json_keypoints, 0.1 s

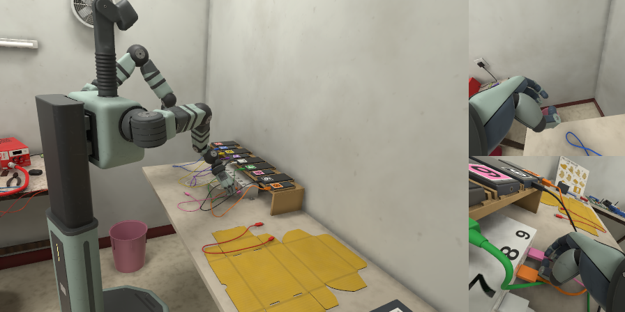R 507 -219 20, 39 -24 -89, -51 -86 1, 0, tips 11 32 90, 15 51 92, 6 37 63, -8 34 56. L 524 258 205, 50 0 -87, 0 -100 0, 11, tips 15 -23 90, 15 -56 92, 5 -37 62, -9 -34 55. Base. Camera -461 -1015 647, 72 61 -33, 66 -75 8
{"right": {"points": [460.6, -189.6, 126.6, 512.5, -210.3, 19.9, 502.3, -227.5, 20.2], "thumb": [11.3, 32.4, 89.7], "index": [14.9, 50.6, 92.4], "middle": [5.6, 36.8, 62.8], "ring": [-8.2, 33.9, 55.7]}, "left": {"points": [464.6, 258.6, 308.7, 524.2, 242.6, 204.6, 524.2, 273.8, 204.5], "thumb": [14.7, -22.8, 90.4], "index": [14.5, -56.3, 91.8], "middle": [5.3, -37.0, 62.1], "ring": [-8.6, -33.9, 55.3]}, "base": [0.0, 0.0, 0.000]}

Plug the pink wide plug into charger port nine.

{"right": {"points": [467.0, -192.5, 126.9, 520.2, -212.5, 20.7, 509.2, -231.1, 20.8], "thumb": [17.4, 28.4, 91.8], "index": [15.2, 49.1, 92.4], "middle": [5.6, 36.8, 62.9], "ring": [-8.2, 33.9, 56.0]}, "left": {"points": [465.7, 258.1, 308.1, 525.3, 242.1, 204.0, 525.3, 273.5, 203.9], "thumb": [14.8, -22.6, 90.4], "middle": [5.3, -36.9, 62.6], "ring": [-8.7, -33.9, 55.3]}, "base": [0.2, 0.0, 0.000]}
